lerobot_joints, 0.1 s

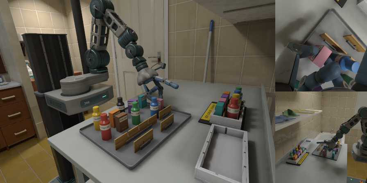R joints -87 80 11 136 7 2 102, 473 175 67, 51 -6 -86, -12 -99 0, 22, tips 0 -21 158, 125 0 136, 0 20 159, 24 0 99. Torso joints 590. Base. Camera 808 -384 315, -60 74 -30, 79 61 -6
{"j1.pos": -87.1, "j2.pos": 79.8, "j3.pos": 11.2, "j4.pos": 136.0, "j5.pos": 7.2, "j6.pos": 2.4, "j7.pos": 102.2, "grip.pos": 13, "thumb_x.pos": 0.0, "thumb_y.pos": -20.6, "thumb_z.pos": 157.5, "index_x.pos": 125.1, "index_y.pos": 0.0, "index_z.pos": 136.5, "middle_x.pos": 0.0, "middle_y.pos": 19.9, "middle_z.pos": 158.7, "ring_x.pos": 23.7, "ring_y.pos": 0.0, "ring_z.pos": 98.7, "t1.pos": 590.0, "forward.pos": 0.0, "left.pos": 0.0, "turn_left.pos": 0.0}

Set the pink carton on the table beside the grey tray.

{"j1.pos": -87.2, "j2.pos": 79.8, "j3.pos": 9.9, "j4.pos": 135.8, "j5.pos": 7.3, "j6.pos": 3.8, "j7.pos": 102.1, "grip.pos": 4, "thumb_x.pos": 0.0, "thumb_y.pos": -19.0, "thumb_z.pos": 156.7, "index_x.pos": 125.8, "index_y.pos": 0.0, "index_z.pos": 135.7, "middle_x.pos": 0.0, "middle_y.pos": 14.4, "middle_z.pos": 156.1, "ring_x.pos": 23.5, "ring_y.pos": 0.0, "ring_z.pos": 98.7, "t1.pos": 590.0, "forward.pos": 0.2, "left.pos": 0.0, "turn_left.pos": 0.0}
